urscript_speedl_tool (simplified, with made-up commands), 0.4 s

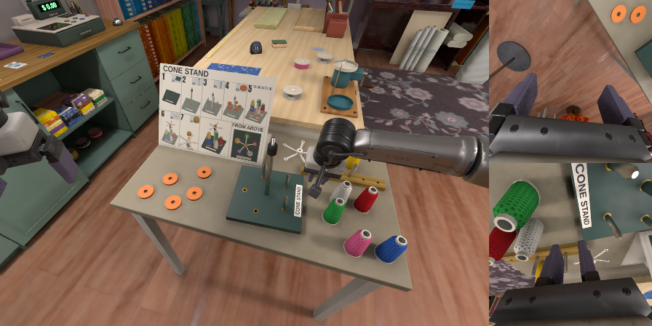R 213 486 402, 5 98 20, -96 0 27, 25. L -340 271 218, 0 100 0, 94 0 34, 94. Base. Head -20 47. Camera 607, 0 73 68, 100 0 0

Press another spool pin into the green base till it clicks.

right: speedl(in_tool([-0.160, -0.163, 0.037, 0.00, 0.00, 0.00]), a=5)
right: rq_move(188)
left: speedl(in_tool([0.000, 0.000, 0.000, 0.00, 0.00, 0.00]), a=5)
left: rq_move(0)
set_base([0.000, 0.000, 0.000])
set_head([0.00, 0.00])
